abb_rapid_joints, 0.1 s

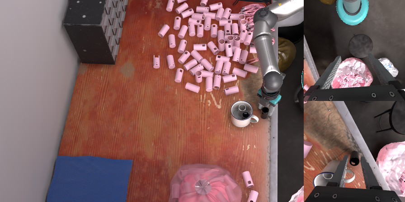R joints 53 65 -55 82 75 -89 49, 413 -403 55, 0 -1 -100, 58 81 -1, 37. L joints 101 21 -84 107 102 -96 87, 339 -8 231, 0 0 -100, 0 100 0, 80. Torso joints 149. Camera 1262 -553 1720, -45 -17 -88, -13 98 -12
T_ROB_R: MoveAbsJ [53.1,65.1,-55.2,82.3,74.9,-88.6,48.6], vmax, fine, tool0;
T_ROB_R: g_MoveTo 36.8;
T_ROB_L: MoveAbsJ [100.5,20.8,-84.4,106.6,102.2,-96.1,86.8], vmax, fine, tool0;
T_ROB_L: g_MoveTo 80.0;
Set_torso [148.9];

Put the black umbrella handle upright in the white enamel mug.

T_ROB_R: g_MoveTo 25.0;
